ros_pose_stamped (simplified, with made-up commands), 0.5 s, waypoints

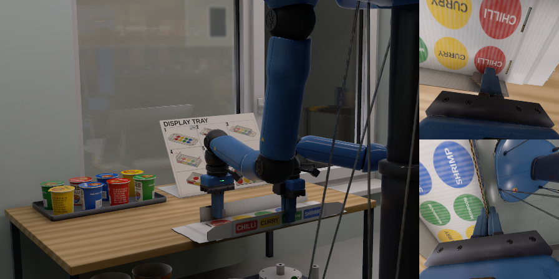R 312 21 845, 1 0 -100, -100 1 -1, 6. L 464 174 849, 0 0 -100, 0 100 0, 0. Base. Camera -1018 1155 1357, 83 -54 -16, -54 -84 -2
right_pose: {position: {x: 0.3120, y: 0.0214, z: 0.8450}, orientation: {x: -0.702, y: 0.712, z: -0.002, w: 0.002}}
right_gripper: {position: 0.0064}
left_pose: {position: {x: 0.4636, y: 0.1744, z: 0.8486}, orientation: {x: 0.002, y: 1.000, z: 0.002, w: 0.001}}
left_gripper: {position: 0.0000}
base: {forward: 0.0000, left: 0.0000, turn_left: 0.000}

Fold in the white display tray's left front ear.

right_pose: {position: {x: 0.3120, y: 0.0214, z: 0.8448}, orientation: {x: -0.705, y: 0.709, z: -0.001, w: 0.001}}
right_gripper: {position: 0.0000}
left_pose: {position: {x: 0.3869, y: 0.2224, z: 0.8937}, orientation: {x: 0.001, y: 0.999, z: 0.001, w: 0.033}}
base: {forward: -0.0001, left: 0.0000, turn_left: 0.000}
